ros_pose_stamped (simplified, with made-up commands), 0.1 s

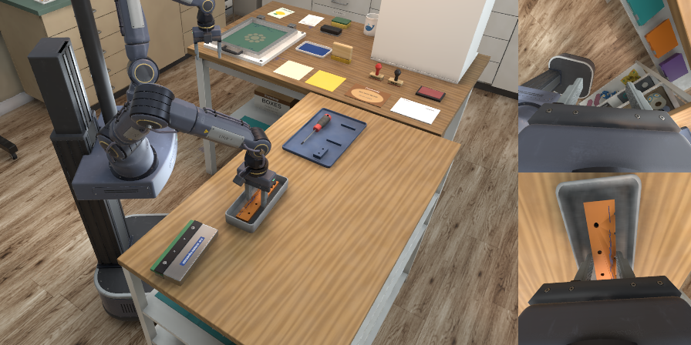R 467 -323 32, 0 0 -100, -85 53 0, 41. L 293 417 151, 0 1 -100, 99 15 0, 80. Camera 428 -1286 996, 4 75 -66, 100 -4 1
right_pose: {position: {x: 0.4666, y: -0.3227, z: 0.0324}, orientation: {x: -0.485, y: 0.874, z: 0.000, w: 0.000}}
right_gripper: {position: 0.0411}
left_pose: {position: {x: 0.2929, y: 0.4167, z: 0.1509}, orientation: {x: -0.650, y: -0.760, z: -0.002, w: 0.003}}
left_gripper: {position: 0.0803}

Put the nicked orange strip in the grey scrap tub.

right_pose: {position: {x: 0.4666, y: -0.3228, z: 0.0206}, orientation: {x: -0.486, y: 0.874, z: 0.000, w: 0.001}}
right_gripper: {position: 0.0313}
